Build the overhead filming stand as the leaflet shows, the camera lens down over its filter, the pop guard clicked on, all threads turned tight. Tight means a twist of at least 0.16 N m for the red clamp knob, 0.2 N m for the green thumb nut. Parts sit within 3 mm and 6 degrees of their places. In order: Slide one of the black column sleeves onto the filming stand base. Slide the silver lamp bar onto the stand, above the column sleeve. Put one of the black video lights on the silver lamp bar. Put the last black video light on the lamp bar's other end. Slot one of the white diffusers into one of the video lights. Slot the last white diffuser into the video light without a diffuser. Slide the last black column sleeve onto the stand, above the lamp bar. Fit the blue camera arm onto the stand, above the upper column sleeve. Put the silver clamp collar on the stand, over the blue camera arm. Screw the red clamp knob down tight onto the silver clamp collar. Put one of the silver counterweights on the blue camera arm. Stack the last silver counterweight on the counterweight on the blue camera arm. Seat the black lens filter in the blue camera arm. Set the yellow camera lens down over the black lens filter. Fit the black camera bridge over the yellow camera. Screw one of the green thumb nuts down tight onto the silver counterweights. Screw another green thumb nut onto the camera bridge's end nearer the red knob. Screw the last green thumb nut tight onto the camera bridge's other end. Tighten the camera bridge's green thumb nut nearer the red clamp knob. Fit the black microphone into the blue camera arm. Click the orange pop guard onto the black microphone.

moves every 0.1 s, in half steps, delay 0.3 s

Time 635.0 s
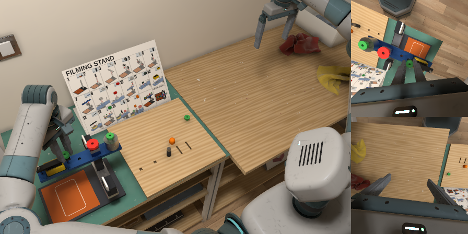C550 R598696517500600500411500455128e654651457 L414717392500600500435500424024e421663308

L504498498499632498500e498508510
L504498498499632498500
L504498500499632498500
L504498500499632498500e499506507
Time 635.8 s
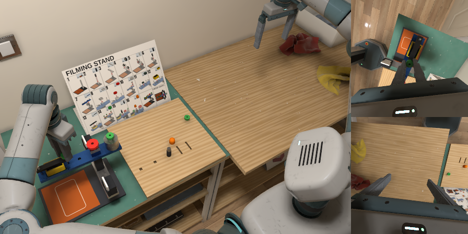C550 R597695517500600500411500455128e654651457 L414717392500600499425500566024e420666309

L506498500499632498500
L506498500499632498500e499508507
L506498500499632498500
L504498500500632500500
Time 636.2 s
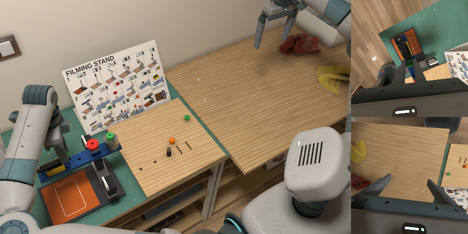C550 R598696517500600500410500455128e654651457 L414717392499600499494500600024e420668309

L504498498500632500500e498506505
L504498498500624500500
L504498498500588500500
hold
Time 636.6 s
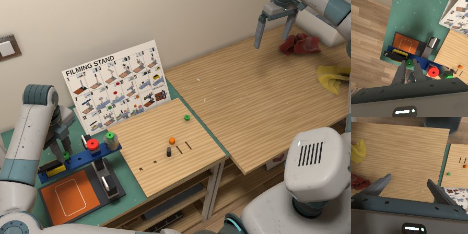C550 R598696517500600500410500455128e654651457 L414717392499600500567501575024e419670309

hold
hold
hold
L502498499500494500511
